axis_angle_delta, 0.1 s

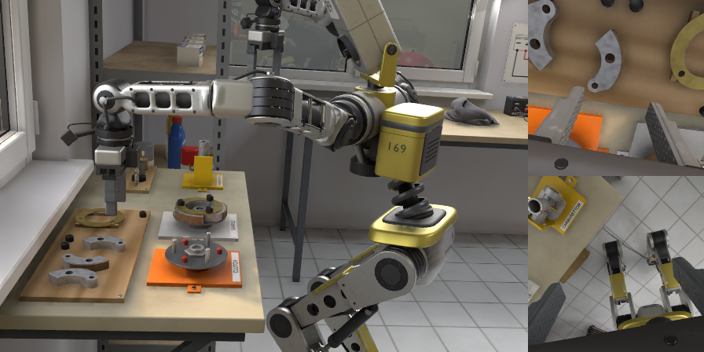R 337 60 284, 0 0 -100, 0 -100 0, 110. L 297 632 90, -1 -1 -100, 55 -83 0, 64. Base. Camera -496 1370 502, 50 -81 -31, -84 -54 7

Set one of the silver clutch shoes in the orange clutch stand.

right position: 0.0 0.0 0.0
left position: 0.1 1.2 -2.5; rotation: 0.29 -0.13 0.95 1.6
base: 0.0 0.0 0.0
